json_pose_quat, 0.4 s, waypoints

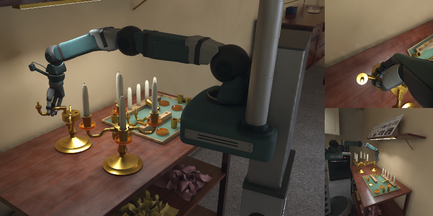R 772 5 918, -3 59 -81, 18 -79 -59, 4, tips 15 37 124, 23 56 125, 6 55 125. Base. Camera -178 981 1503, 38 -83 -40, -90 -43 2
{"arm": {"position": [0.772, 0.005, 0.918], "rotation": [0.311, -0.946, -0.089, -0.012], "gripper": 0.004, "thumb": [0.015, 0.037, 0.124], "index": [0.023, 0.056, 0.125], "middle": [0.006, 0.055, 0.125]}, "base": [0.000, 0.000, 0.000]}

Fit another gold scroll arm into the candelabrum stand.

{"arm": {"position": [0.772, 0.005, 0.915], "rotation": [0.310, -0.946, -0.089, -0.012], "gripper": 0.000, "thumb": [0.018, 0.056, 0.117], "index": [0.021, 0.045, 0.121], "middle": [0.006, 0.047, 0.121]}}
